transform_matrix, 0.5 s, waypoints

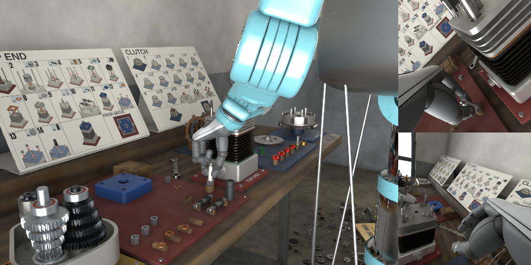R 515 -29 210, -32 39 -86, 52 84 19, 21, tips 15 29 125, 21 65 125, 4 65 125. L 350 220 50, 0 0 -100, -93 -37 0, 0, tips 15 -36 124, 17 -55 125, 6 -43 70. Base. Camera -312 704 340, 80 -55 -23, -57 -82 -1
right matrix: -0.794 0.515 -0.324 0.515 0.384 0.837 0.391 -0.029 0.472 0.186 -0.861 0.210; gripper: 0.021; thumb: 0.015 0.029 0.125; index: 0.021 0.065 0.125; middle: 0.004 0.065 0.125
left matrix: 0.373 -0.928 -0.004 0.350 -0.928 -0.373 -0.001 0.220 0.000 0.004 -1.000 0.050; gripper: 0.000; thumb: 0.015 -0.036 0.124; index: 0.017 -0.055 0.125; middle: 0.006 -0.043 0.070
base: 0.000 0.000 0.000

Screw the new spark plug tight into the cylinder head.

right matrix: -0.794 0.515 -0.324 0.515 0.384 0.837 0.391 -0.029 0.472 0.186 -0.862 0.210; thumb: 0.016 0.029 0.124
left matrix: 0.381 -0.925 -0.004 0.350 -0.925 -0.381 -0.002 0.220 0.000 0.004 -1.000 0.070; gripper: 0.001; thumb: 0.016 -0.044 0.122; index: 0.017 -0.047 0.123; middle: 0.006 -0.044 0.065
